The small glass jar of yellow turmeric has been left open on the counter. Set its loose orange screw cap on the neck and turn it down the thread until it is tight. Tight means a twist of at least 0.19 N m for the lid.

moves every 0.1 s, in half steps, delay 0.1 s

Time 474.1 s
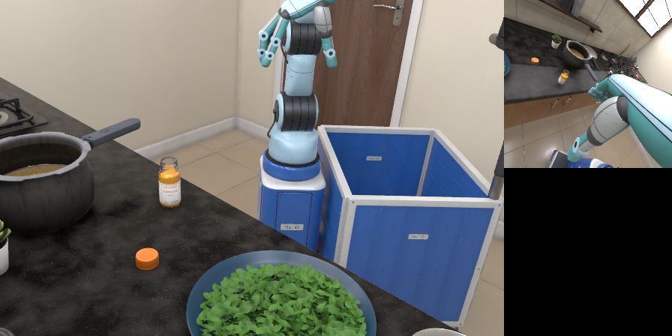C528 R526565496500600500400500496114t518487647i525624648m505625649r485625645l467623622e542518609

hold
R491500491500496500500t500503501i500496501m500496500r500496500l500497501
R479500475500490500500t500507501i500493501m500493500r500493500l500495503
R457502450500480500500t500510501i500490501m500490500r500490500l500493504
R438502426500468500500t500511500i500490500m500489500r500489500l500494503
R420504406500460500500t500511500i500490500m500489500r500489500l501494503
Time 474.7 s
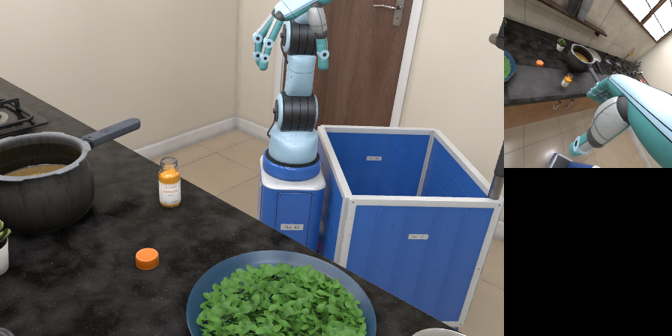C528 R520565489500600501401500486098t518497648i525613650m505614649r485615645l467615626e542519605

R412506394498456501500t500510500i500490500m500489500r500489500l500495502
R406512388498454501500t500511500i500490500m500489500r500489500l500494502
R406516388496452502500t500511500i500490500m500489500r500489500l500492502
R404520389496452502500t500501500i500502500m500499500r500496500l500492501
R404524389496452502500t501516499i500493500m500496500r500496500l500492501
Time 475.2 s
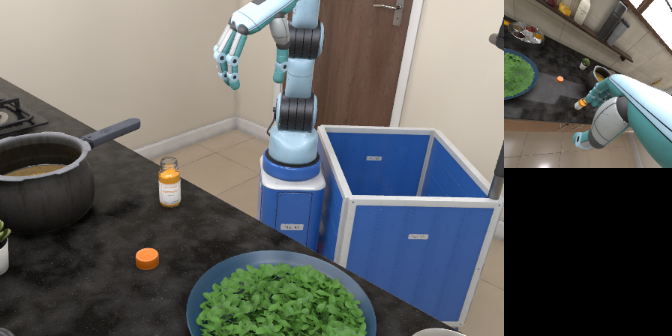C528 R500568465500600501412501452069t518512648i525599650m505599649r485599645l467604630e537522590

R404528389498452501500t500499500i500499500m500498500l500499500
R407536390497452499500t500502500m500495500l500498500
R408544392496454500500t499497500i500499499l500498500
R410552395496454500500t501520497i500490499m500496499r500499500
R413562398496454502500t503537492i500481497m500492498
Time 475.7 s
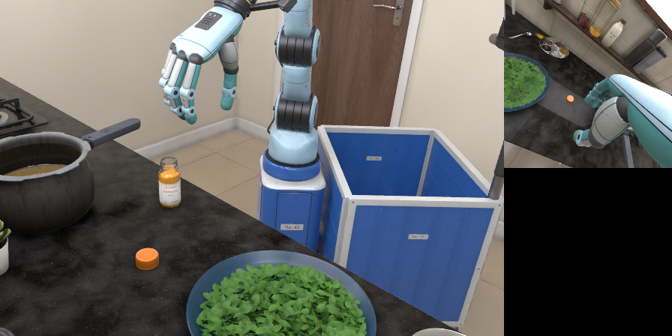C528 R480576441500600501435501424059t518519648i525595649m505595649r485597645l467599630e526530570

R415574401496452500500t500502500i500498500m500499500
R423588409497452499500t499484502i500507501m500503501
R430602418497452499500t498475504
R444614432497454499500
R453622445496454500500
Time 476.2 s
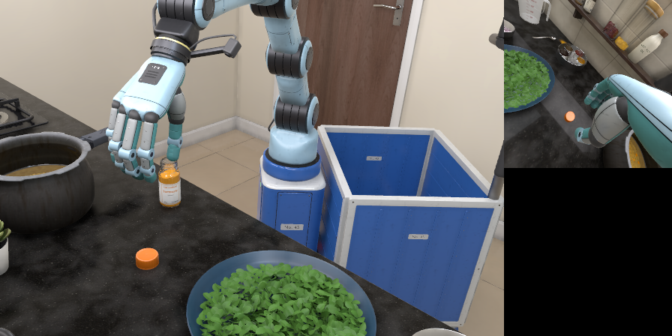C528 R463595422500600501466501406060t518517648i525595650m505596649r485596645l467599630e511544551

R468618462497458499500
R479606477497464499500
R489584487497474499500
R496562496498480501500
R499538498498488501500
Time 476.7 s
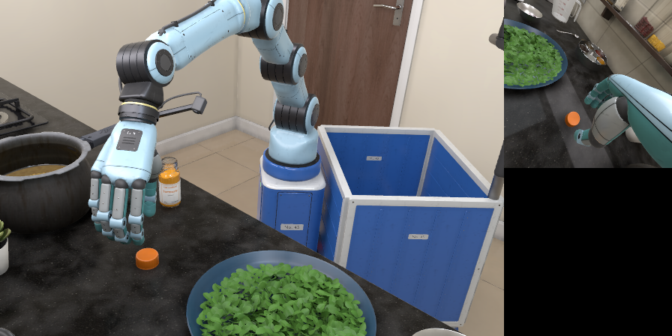C528 R459617416500600500491500400062t518516648i525595650m505596649r485596645l467599630e504552545

R500518500500494500500
hold
hold
hold
R507512496t500503500i500498500m500498500r500498500l500499500
R513526494t500506500i500495500m500495500r500495500l500496500
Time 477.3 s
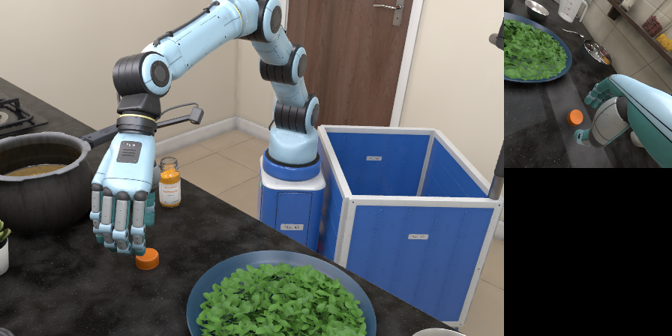C528 R459620416500600500494500400062t518516648i525595650m505596649r485596645l467599630e503553544

R514542493m500495500r500495500l500496500
R509546496t500503500i500498500m500499500r500494500l500495500
R506542499t501511498i500494499m500497499r500494500l500494500
R503532501t500502500i500496500m500497500r500498500l500498500
R501518502t500502500i500496500m500495500r500498500l500497500
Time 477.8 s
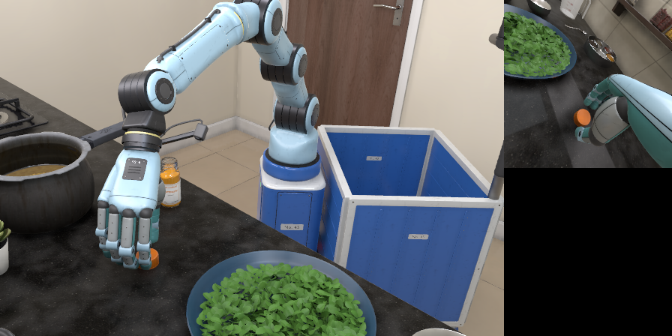C528 R461628415500600500494500400046t518526647i525588649m505591649r485588645l467591630e504554543

Rt500501500i500498500m500499500
Rt501514497i500492498m500497499
Rt500501500i500498500m500498500r500498500l500498500
Rt499501501i500497500m500496500r500495500l500495500
Rt499494502i500502501m500496501r500495500
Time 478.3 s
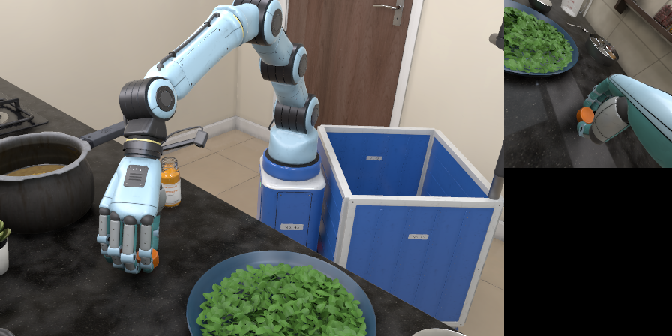C528 R461630415500600500494500400037t518530647i525584649m505586649r485586645l467589630e504554543

Rm500496500r500495500l500495500
Rt500497500m500496500r500495500l500495500
Ri500501500m500495500r500495500l500495500
Rm500495500r500495500l501494500
Rm500495500r500495500l501494500
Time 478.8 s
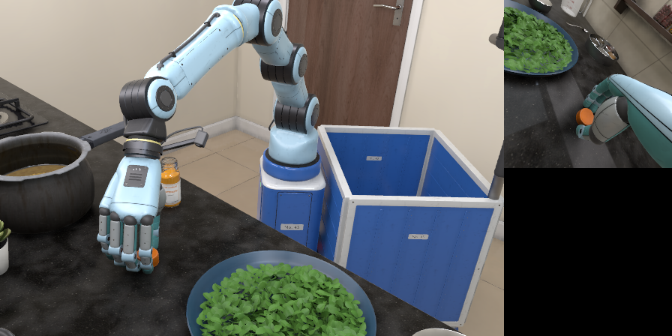C528 R461630415500600500494500400039t518525648i525585650m505579649r485578645l467581630e504554543

Rm500495500r500495500l500494500
Rt501509499i500495499m500499499r499500500l500501500
Rt501518496i500491498m500498498r500502500
Rt502522495i500489498m500497498l500503500
Rt501517496m500493497
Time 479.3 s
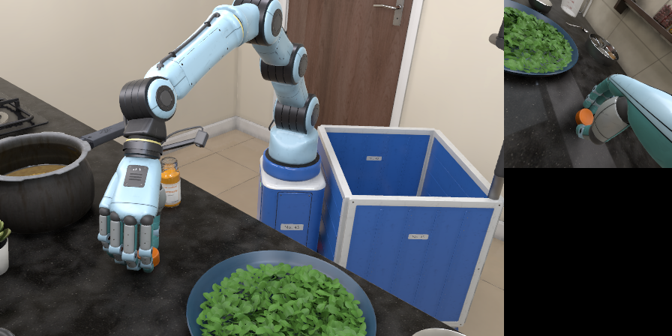C528 R461630415500600500494500400033t519530647i525581649m505579649r485576645l467578630e504554543

Rt500517496i499491498m500490497r500499500l500499500
Rt500515497
Rm501490497
Rr500499500l500499500
hold
